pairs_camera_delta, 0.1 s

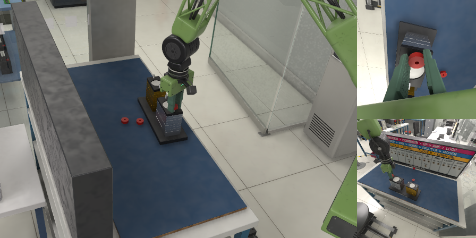R -15 -32 1395, -9 78 62, -66 41 -62, 24. Base. Camera 973, 9 -78 -62

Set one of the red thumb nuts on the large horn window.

position x=+0 y=+2 z=+1 rotation rx=+0.1 ry=+0.1 rz=+0.2 grip=-24 | base forward=+0 left=+0 turn_left=+0.0
